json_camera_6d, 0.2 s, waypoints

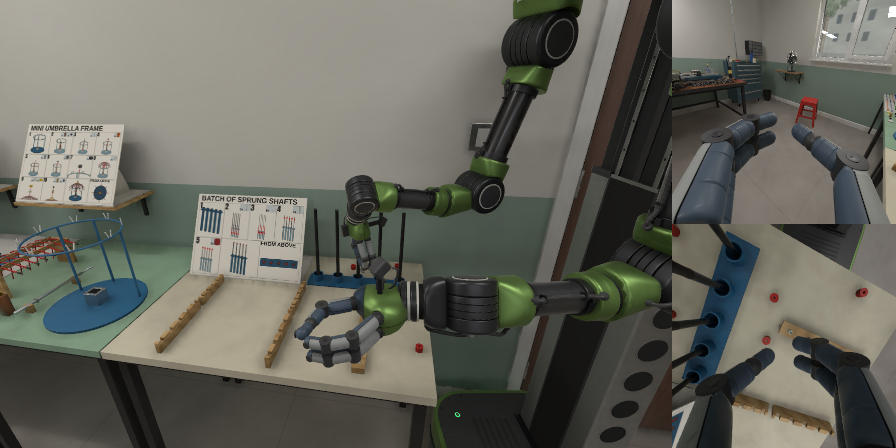R 79 114 942, 18 91 36, 32 29 -90, 19, tips 0 -19 145, 12 18 146, -12 18 146. L -34 156 446, -87 28 -40, -48 -32 82, 16, tips 0 17 146, 12 -16 147, -12 -16 146. Base. Camera 1364, -2 -92 -40
{"right": {"position": [0.079, 0.114, 0.942], "rotation": [0.928, -0.281, 0.244, 0.324, 0.292, -0.900], "gripper": 0.019, "thumb": [0.000, -0.019, 0.145], "index": [0.012, 0.018, 0.146], "middle": [-0.012, 0.018, 0.146]}, "left": {"position": [-0.034, 0.156, 0.446], "rotation": [-0.103, -0.906, -0.410, -0.481, -0.315, 0.818], "gripper": 0.016, "thumb": [0.000, 0.017, 0.146], "index": [0.012, -0.016, 0.147], "middle": [-0.012, -0.016, 0.146]}, "base": [0.000, 0.000, 0.000]}

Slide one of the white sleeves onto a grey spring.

{"right": {"position": [0.080, 0.124, 0.943], "rotation": [0.905, -0.291, 0.309, 0.391, 0.287, -0.875], "gripper": 0.019, "thumb": [0.000, -0.019, 0.145], "index": [0.012, 0.018, 0.146], "middle": [-0.012, 0.018, 0.146]}, "left": {"position": [-0.034, 0.155, 0.446], "rotation": [-0.103, -0.906, -0.410, -0.481, -0.315, 0.818], "gripper": 0.016, "thumb": [0.000, 0.017, 0.146], "index": [0.012, -0.016, 0.147], "middle": [-0.012, -0.015, 0.146]}, "base": [0.000, 0.000, 0.000]}
